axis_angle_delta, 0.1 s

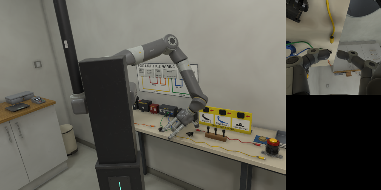R 259 -322 56, 26 55 -79, -82 56 12, 15, tips 0 -21 158, 30 125 157, 0 18 160, -30 125 157. Base. Camera -985 -242 733, 95 9 -31, 6 -99 -10

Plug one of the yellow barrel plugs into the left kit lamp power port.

position: 0.0 0.1 -0.3; rotation: -0.52 0.11 0.85 0.9; gripper: 1.5; thumb: 0.0 0.0 0.0; index: 0.0 0.0 0.0; middle: 0.0 0.0 0.0; ring: 0.0 -0.1 0.1
base: 0.0 0.0 0.0
